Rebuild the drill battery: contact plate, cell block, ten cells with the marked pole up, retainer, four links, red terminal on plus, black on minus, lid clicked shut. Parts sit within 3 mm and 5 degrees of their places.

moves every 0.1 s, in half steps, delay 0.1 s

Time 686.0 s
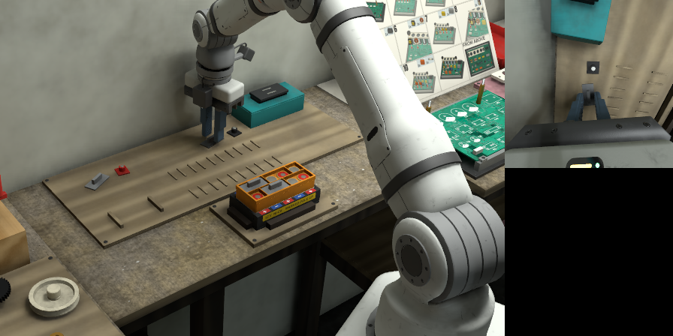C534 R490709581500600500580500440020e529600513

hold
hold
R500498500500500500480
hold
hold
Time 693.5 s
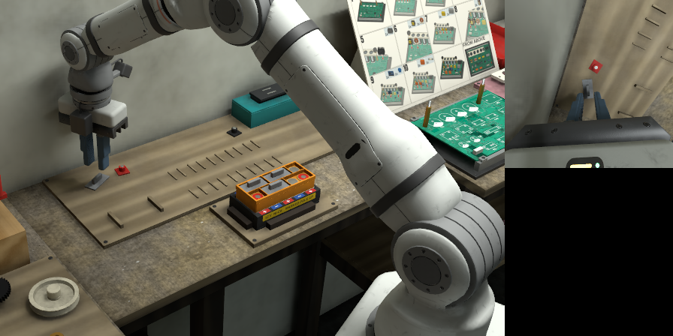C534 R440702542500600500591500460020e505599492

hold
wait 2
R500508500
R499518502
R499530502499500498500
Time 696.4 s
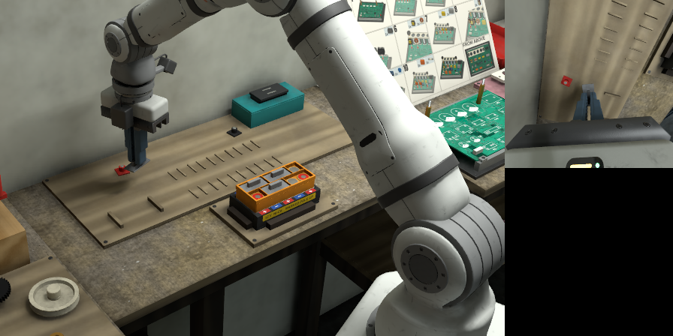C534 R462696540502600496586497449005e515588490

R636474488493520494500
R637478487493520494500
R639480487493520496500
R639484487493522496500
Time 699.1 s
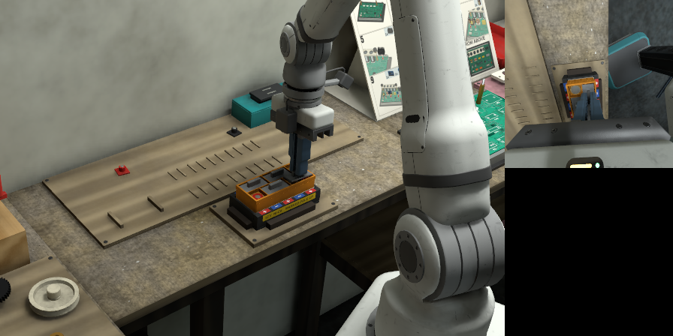C534 R530695534502599488562489422005e551567485

R498504499518500503500
R501504498515500504500
R501504498
R500504500502500501510
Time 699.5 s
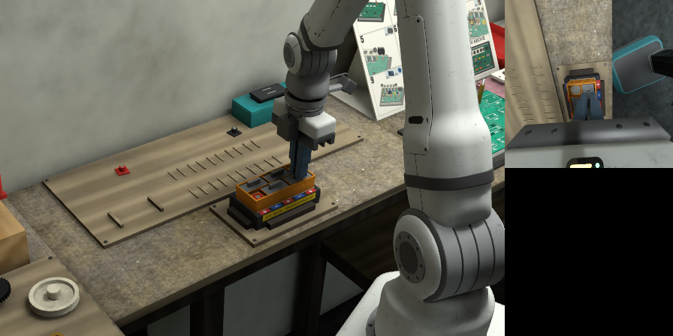C534 R530696534500600499562500422005e552565481

R499504502500500500509
hold
R500502500
hold
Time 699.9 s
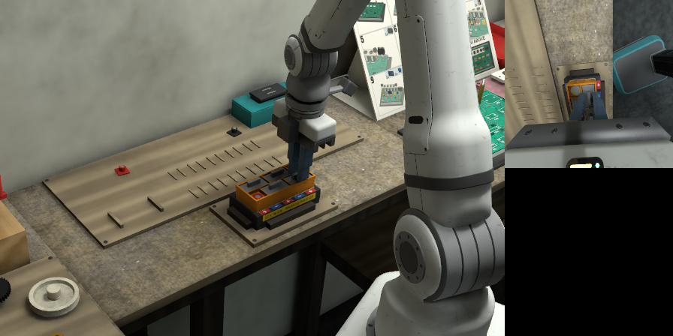C534 R530697534500600500562500422014e552565481

hold
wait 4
R500494500
R500484500
R493472502500496500500
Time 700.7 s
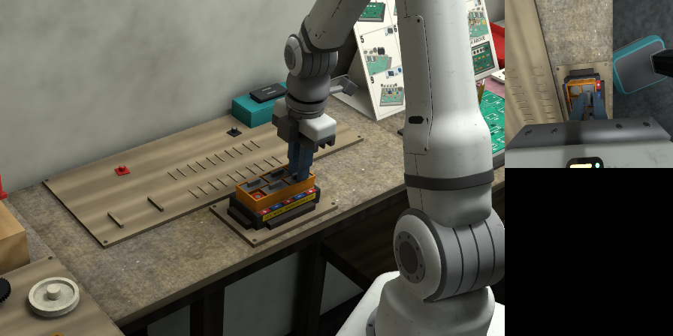C534 R530696534500600500562500422014e552565481

R484462504500492500511
R462456510500482500500
R440454514500470500500
R414460519500456500500
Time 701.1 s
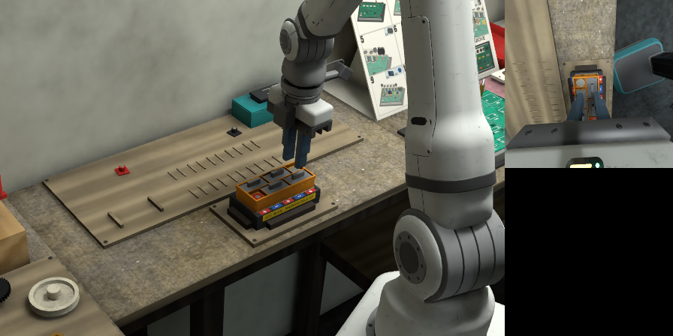C534 R527690535500600500565500424020e553563477

R395468525500446500500
R382480527500442500500
R376492527500440500500
R376506525500438500500
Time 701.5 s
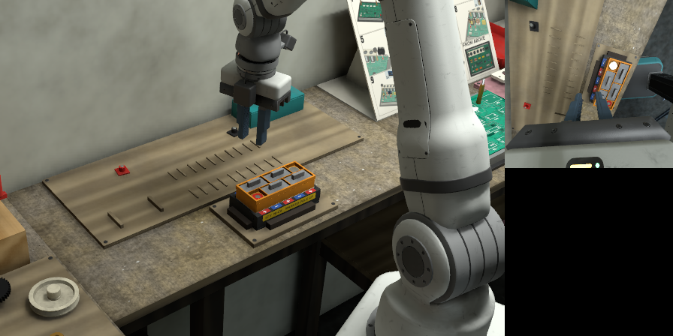C534 R506682540500600500589500454025e545566479

R376518525500438500500
R378530526499440502500
R383540525499442502500
R387550524501442502500
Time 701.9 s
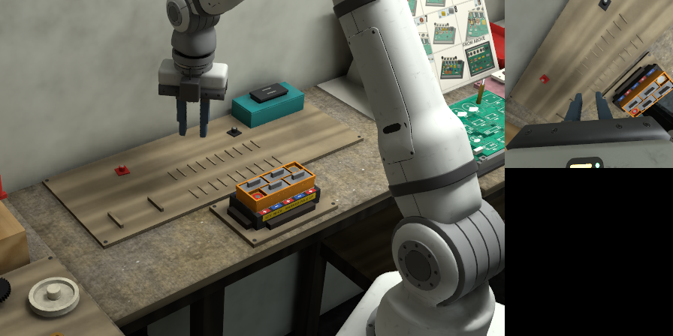C534 R480685545501600499600499497025e530576487

R392556524502446501500
R405558519502454501500
R423554516499462502500
R447540510499472502500
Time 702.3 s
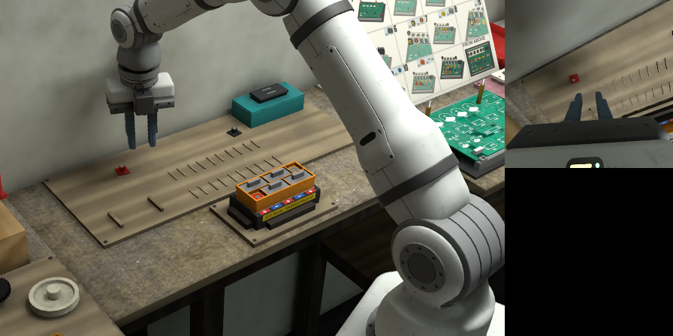C534 R457696549501600500594499535025e515591494

R469524508501482502500
R487510503502492501500
R496502501
hold
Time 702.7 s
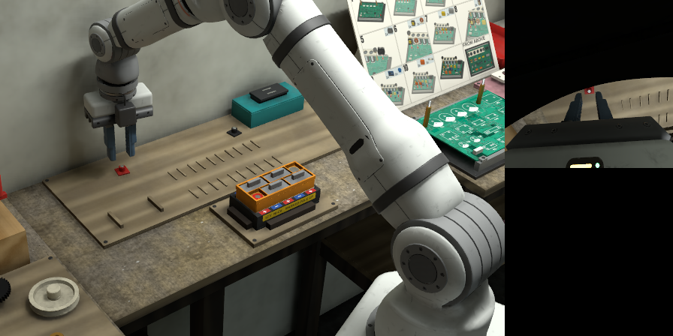C534 R449702551500600500588500548025e509598496

hold
hold
hold
R502508501
R502518501499498502500
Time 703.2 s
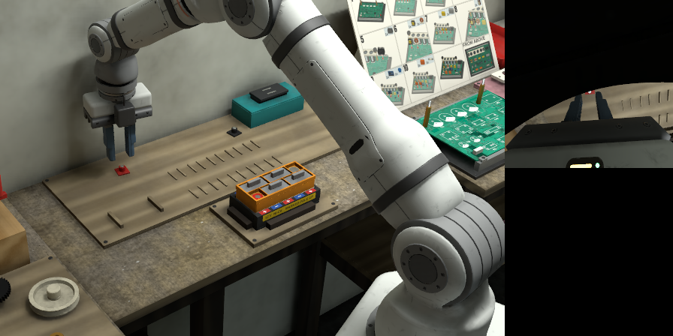C534 R449702551500600500588500548025e509598496

R502530501
R502532501
R502526499
R500514500
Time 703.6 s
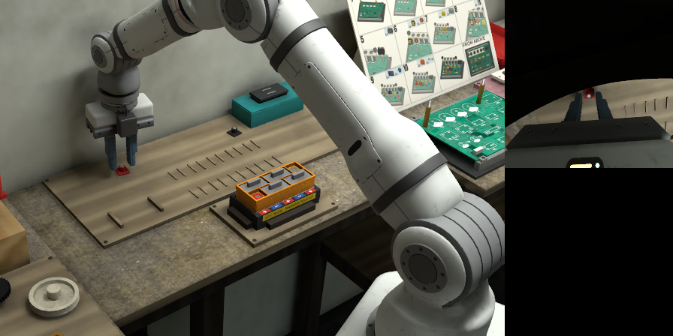C534 R450707551500600500587500549025e508601498

R500504500
hold
R500500500500500500475
hold
hold
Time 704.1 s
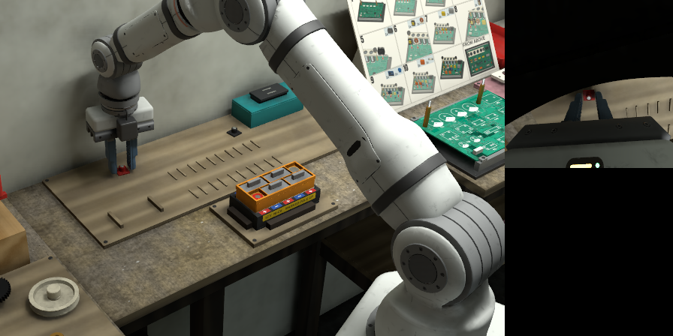C534 R450709551499600500587501549025e508602498

hold
hold
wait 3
R500492500
R502482499
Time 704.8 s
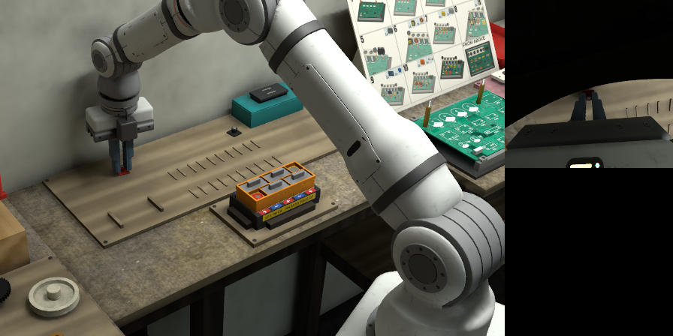C534 R450709551500600500587500549011e508602498

R514470494498498499500
R529462487
R551456475494496498500
R572452464492494500500
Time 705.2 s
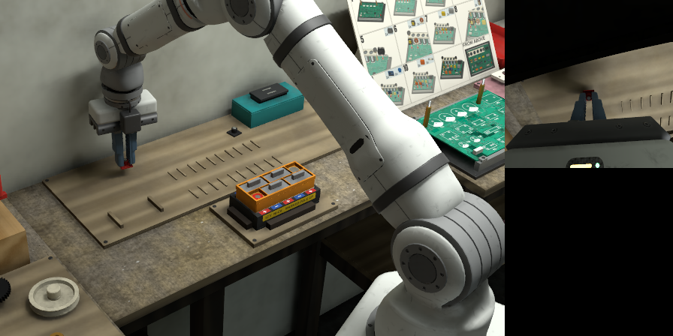C534 R452704550500600499587501550011e510597496

R594456454490492499500
R608464447487490501500
R614470443487490501500
R616474441487492501500
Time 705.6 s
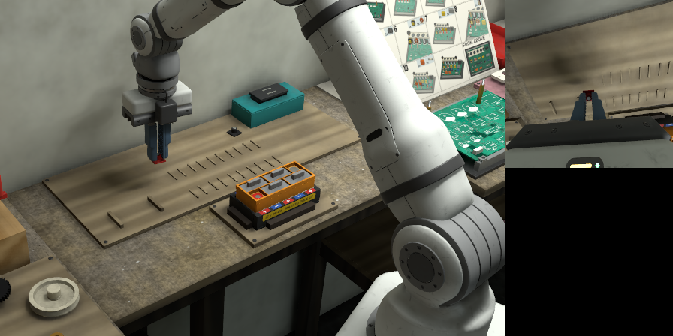C534 R470695541500600493584504554011e522583491

R616478441487492501500
R616482441487492501500
R609490445489492501500
R598498449491492504500
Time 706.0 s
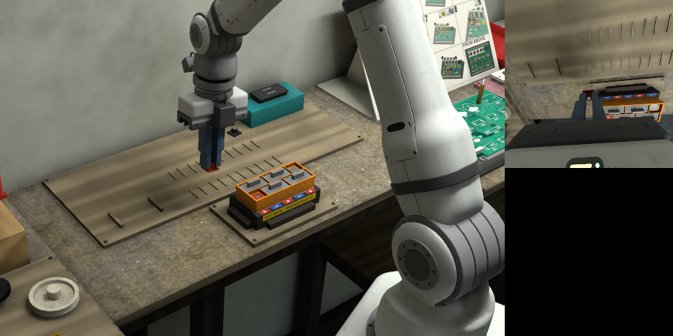C534 R494691529499599484581510558011e537571484

R576508459491494502500
R552512471494496500500
R527514487
R512512495
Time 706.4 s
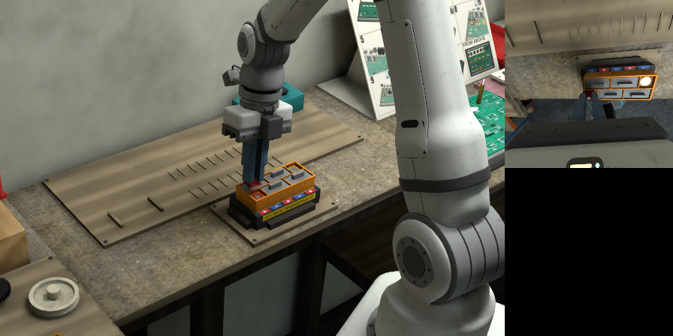C534 R511692520498598479578515561011e545566480

hold
R500502500
hold
hold
hold
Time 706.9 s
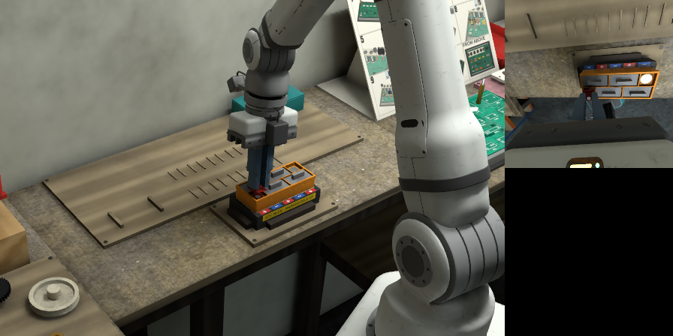C534 R512693520498598478578515561011e545566480

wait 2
R501502498
R501504498
R502506499
R502506501
R500506500504500501500
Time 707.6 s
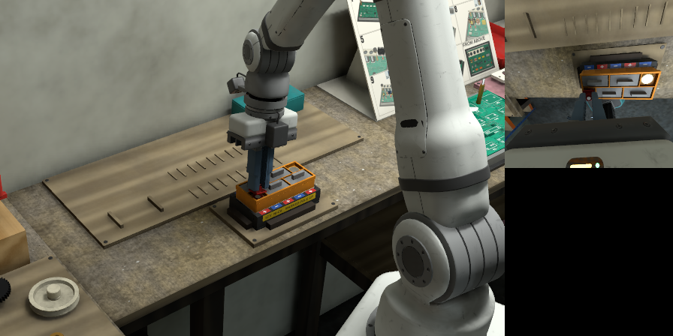C534 R512694519498598478578515561011e545567481

R499504502508500500500
R499502502513500499500
R500502500519500499500
R501504498521500498500
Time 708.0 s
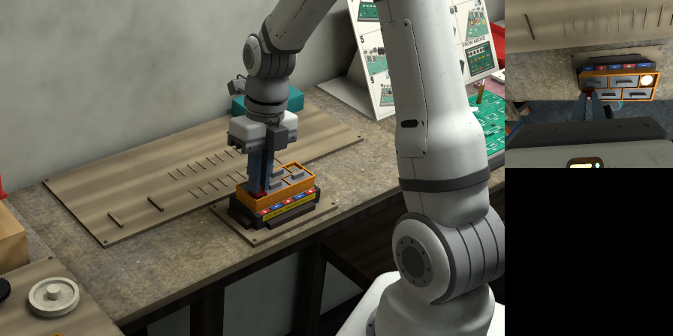C534 R512695520498598482578513562011e545566479

R499504498524500496500
R498504499519500497500
R501506498
R502504499502500501510
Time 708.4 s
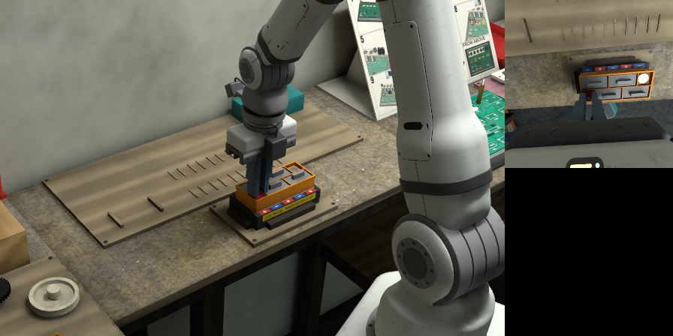C534 R512696519500600499578501563011e545564474

R500502500500500500508
hold
R500500500
hold
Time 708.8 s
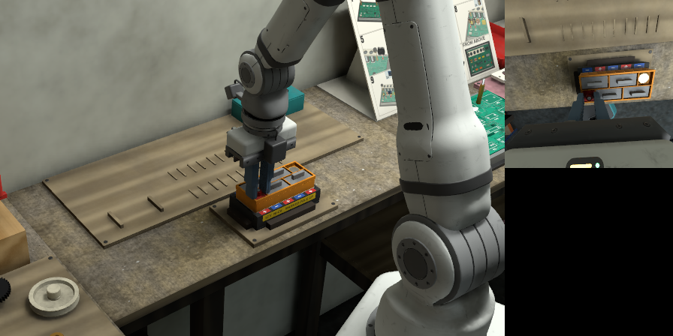C534 R512697519500600500578500563019e545564474

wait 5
R500494500
R499486502
R499476512
R497468526500500500506
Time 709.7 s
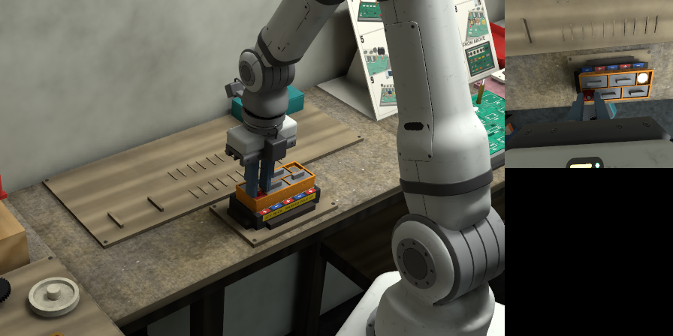C534 R512696519500600500578500563019e546563473

R492466550500498500500
R486466571500496500500
R484474595500494500500
R483484612500494500500
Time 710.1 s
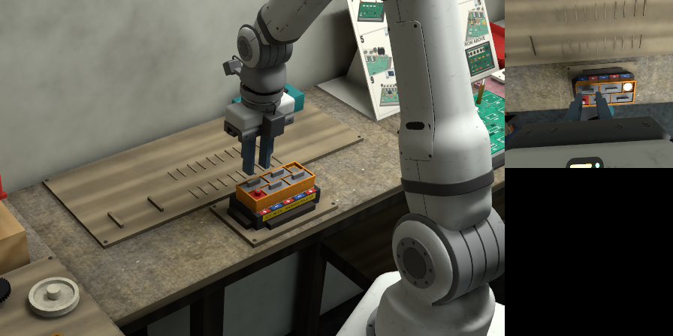C534 R510689529500600500577500564025e546564475

R483496620500494500500
R482508622500494500500
R481520619500492500500
R481530619502492501500
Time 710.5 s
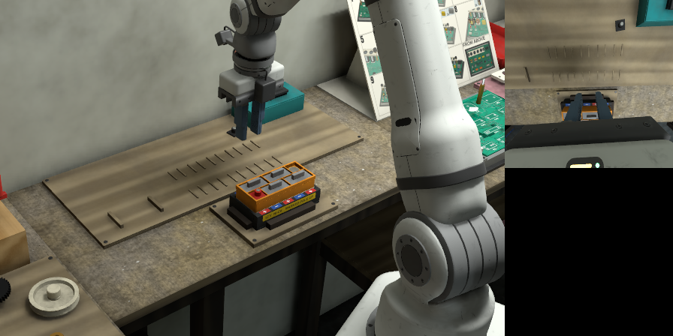C534 R507687553500600499574501567025e543572489

R482540615502494499500
R484546610502494499500
R486546594
R491542576502496501500
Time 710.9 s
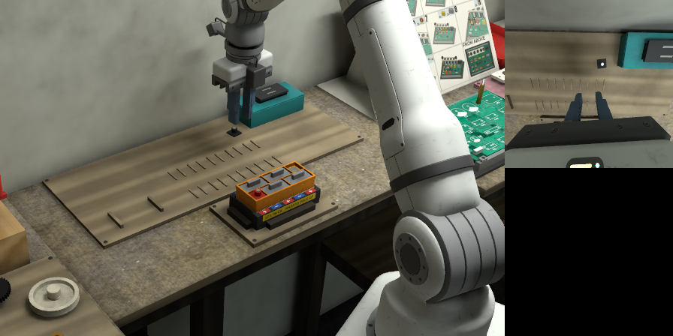C534 R503695577500600499570500571025e537587507

R494532552
R495522534
R496510515
hold
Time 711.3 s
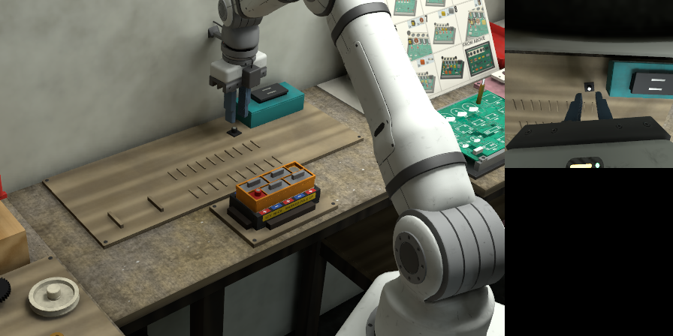C534 R501702589500600500569500572025e535599515

R500500500
hold
hold
R500508500500498500500
R498518501
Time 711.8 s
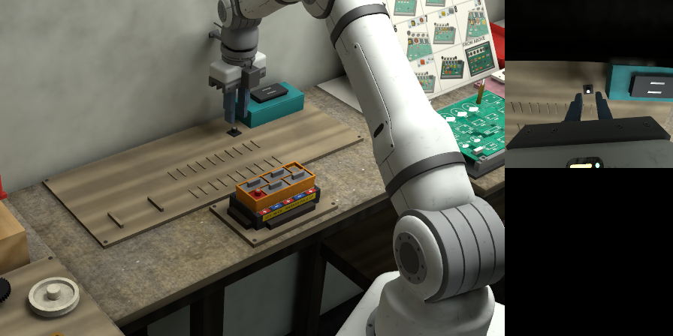C534 R501702590500600500569500572025e535600516

R498530501
R498534501
R498526499
R500516500
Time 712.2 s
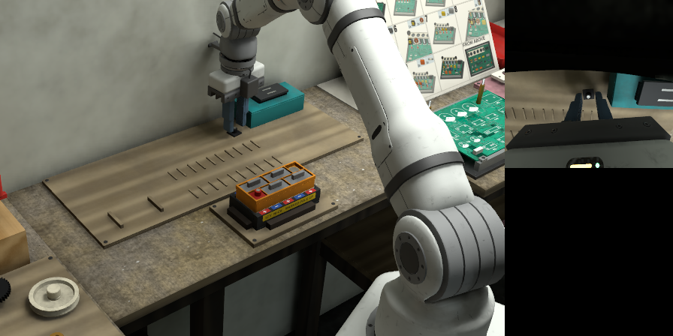C534 R500707590500600500568500573025e534602517

hold
hold
R500498500499500502475
hold
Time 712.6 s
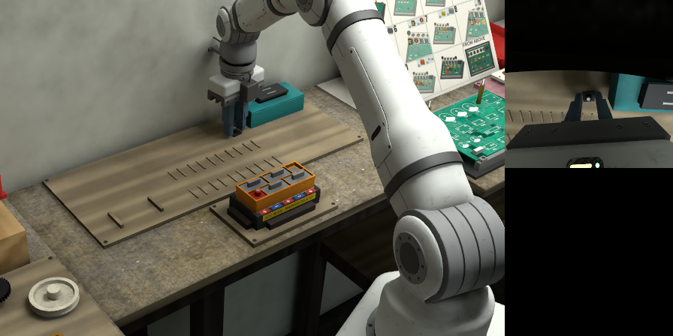C534 R500709590500600500568500573025e534603518

R500500500
hold
hold
hold
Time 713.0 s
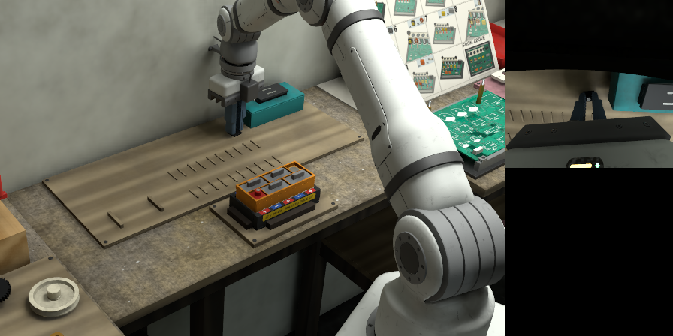C534 R500709590499600500568501573011e534603518

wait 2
R500492500
R501482496
R508468488498500499500
R516460473496502499500
R529452454494504500500
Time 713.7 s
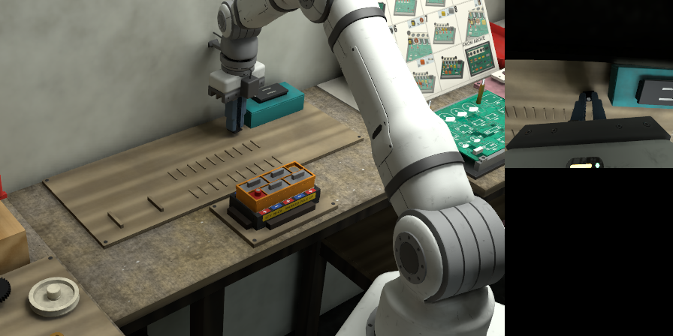C534 R501706589499600499568501573011e535601517

R542450431492504500500
R552452411487506501500
R558458396485508500500
R562466389484508500500
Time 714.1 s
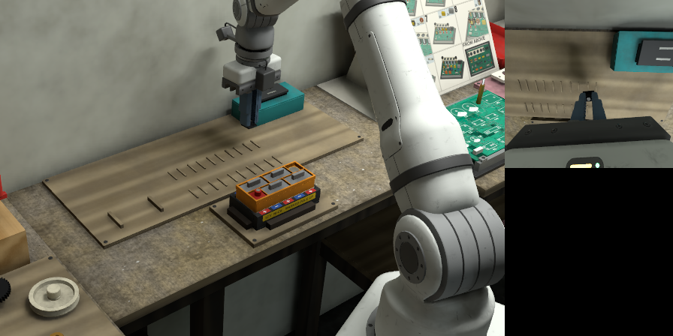C534 R509696576499600494571505570011e540588508

R565472387484508500500
R561482395485508500500
R556492404487508501500
R542504425490506499500
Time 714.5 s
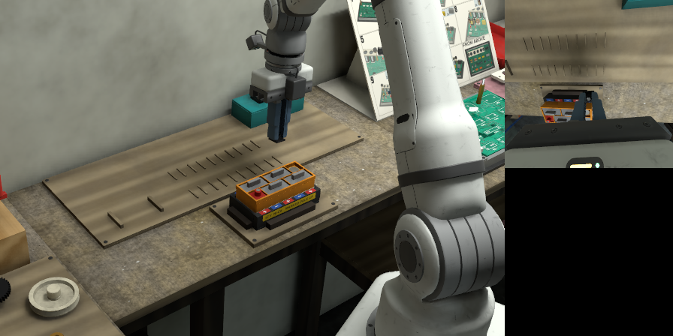C534 R522691554498599484575512565011e549574496

R530510446492504500500
R516514471494502498500
R508512488
hold
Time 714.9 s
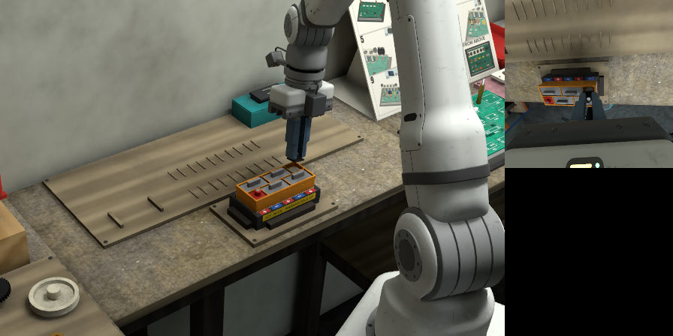C534 R528692541498598479577515562011e552571491

hold
hold
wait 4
R500502500500502500500
R496506501
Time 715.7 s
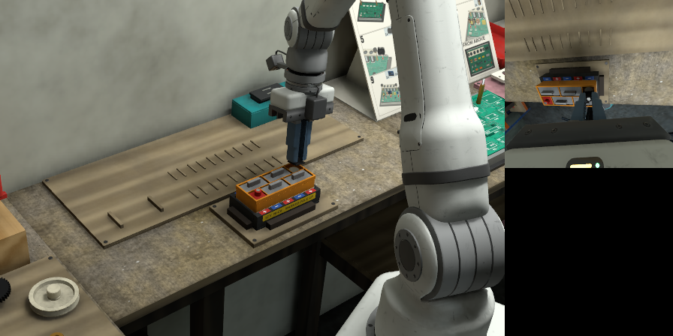C534 R529693541498598479577515562011e552571492

R496508501
R498508499
R500506500502500501500
R499502502508500500500
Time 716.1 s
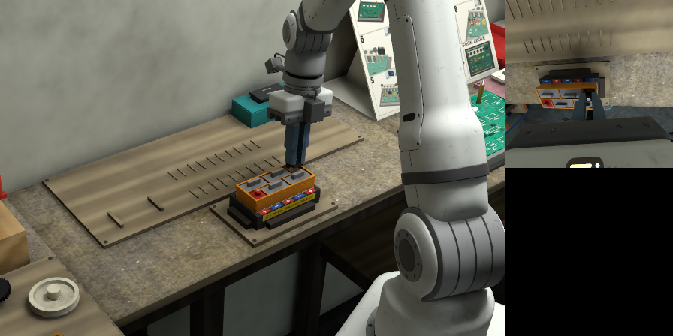C534 R528694541498598478578515561011e551572492

R499502502515500500500
R500502500519500499500
R501504498521500498500
R498504499524500496500
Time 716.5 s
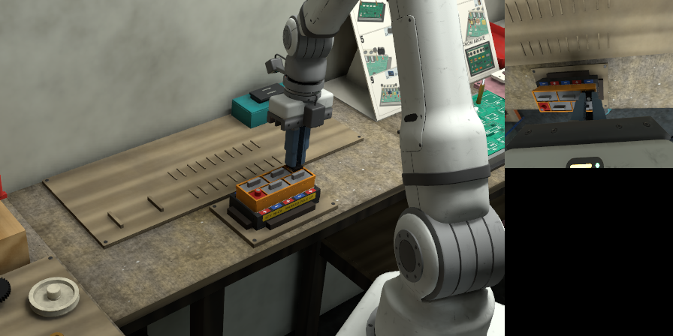C534 R528695541498599489578508562011e551570490

R499504498519500497500
R501504498
R500504500502500501510
R500504500500502500508
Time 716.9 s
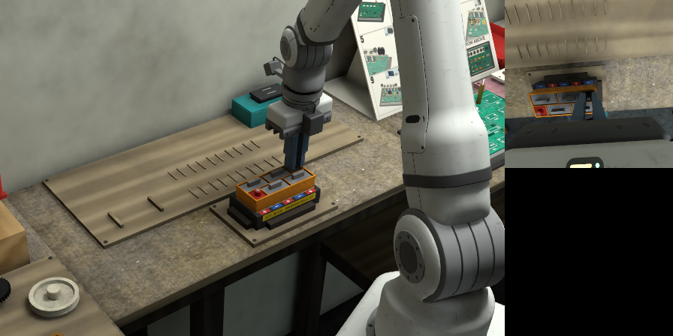C534 R528696541500600500578500563011e551567485

hold
hold
hold
hold
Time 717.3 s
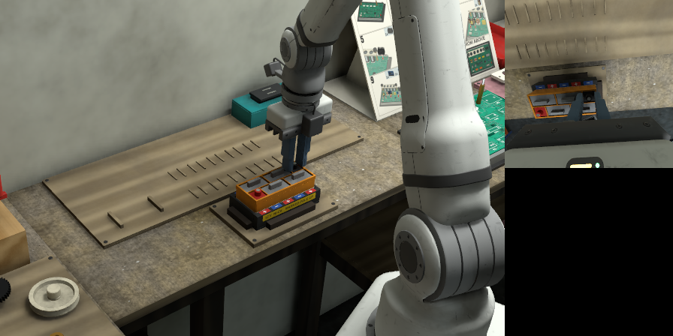C534 R528697541500600500578500562021e551568486

hold
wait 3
R500492500
R499484502
R499474512
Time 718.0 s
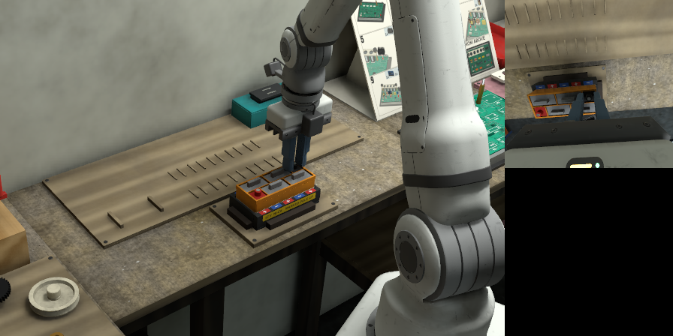C534 R528696541500600500578500562019e551567485

R496464528502500501540
R492458552503500503540
R488456573505500505540
R483462597507500506540
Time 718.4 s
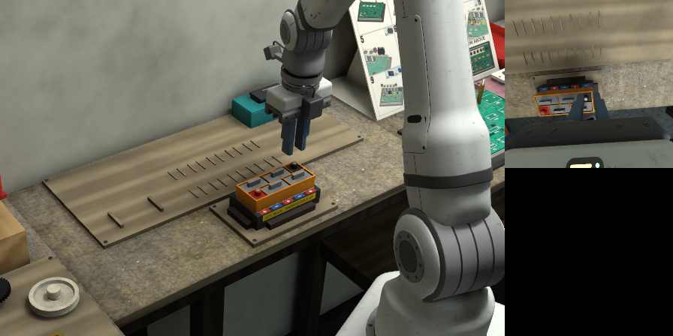C534 R527689547499600501578500562019e552567484

R483468614509500507540
R480480621509500507540
R480490623510500507540
R480502623510500507537
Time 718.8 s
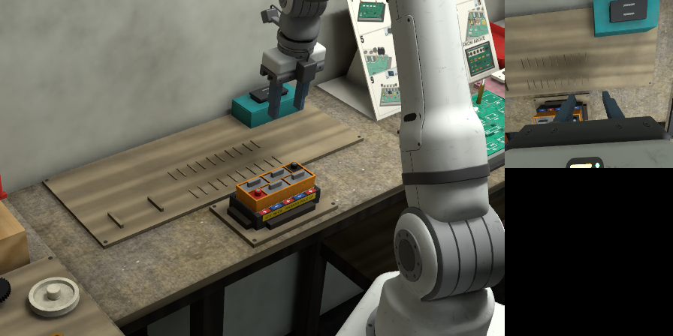C534 R523683569494600506578501562055e552572493

R480512623510500507500
R480524621510498507500
R483530618510498507500
R486534602510500507500
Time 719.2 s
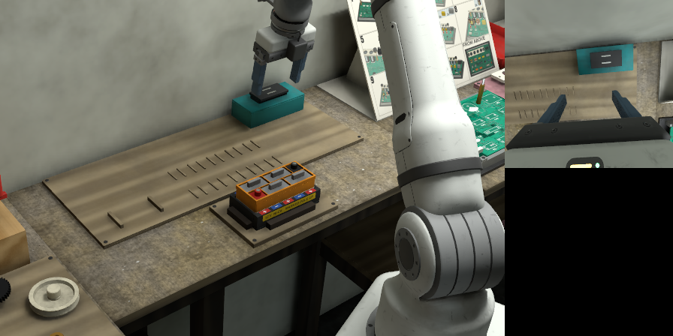C534 R519685594489599512578501563091e549585508

R486534585509500507500
R490526559507500504500
R494518538
R498508516504500501500
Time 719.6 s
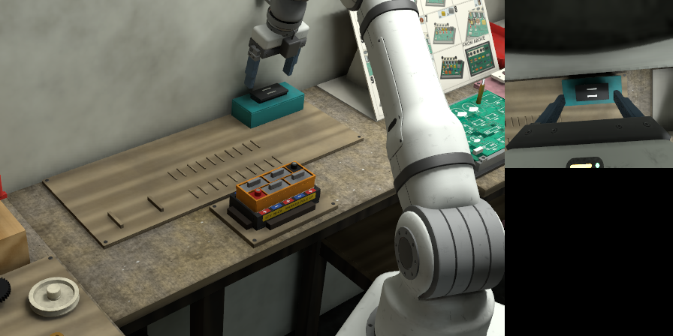C534 R516691613485597517578501563092e548599520

hold
R500498500
hold
hold
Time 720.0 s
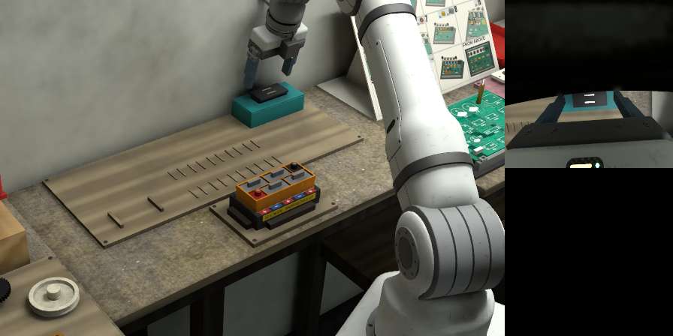C534 R516692615485597519578500563092e548601521

R500500500
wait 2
R500510500
R500522500
R500534500
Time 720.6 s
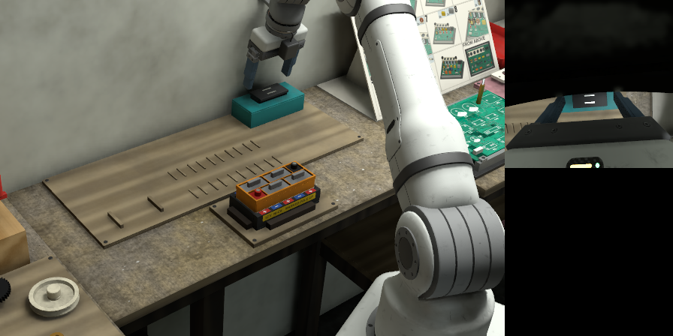C534 R515694615485597519578500563092e548601521

R500538500
R500532500
R500518500
R500506500
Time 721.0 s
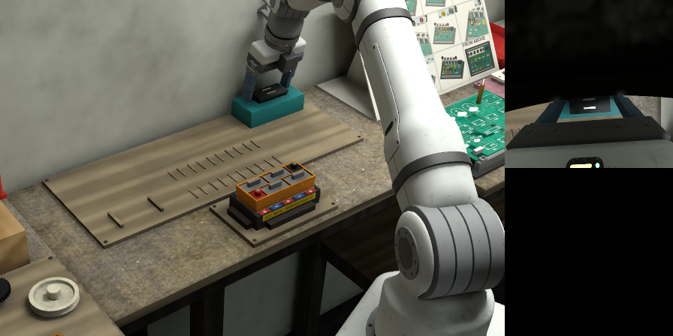C534 R515700615485597519578500563092e547604523

hold
R500502500500500500473
hold
hold
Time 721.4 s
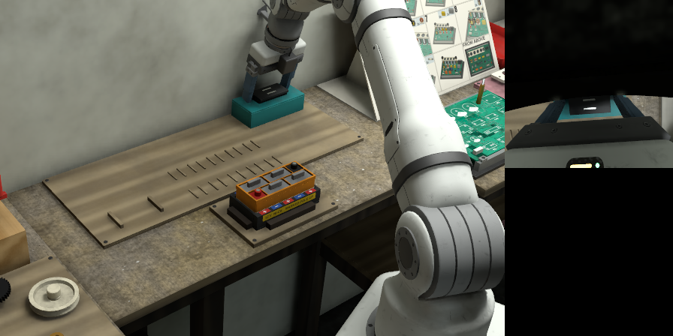C534 R515701615485597519578500563091e547604523

hold
hold
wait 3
R500494500
R501484498
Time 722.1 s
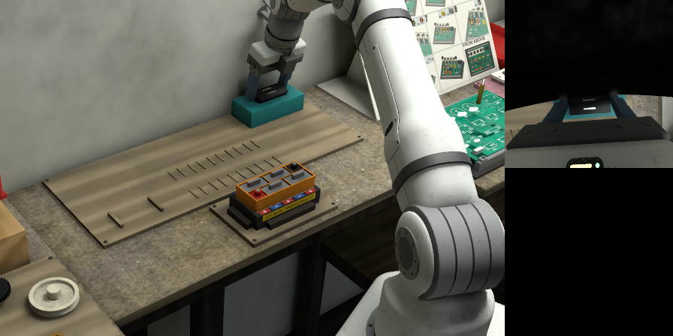C534 R515701615485597519578500563076e547604523

R499468487
R501456473
R500448448
R501448423
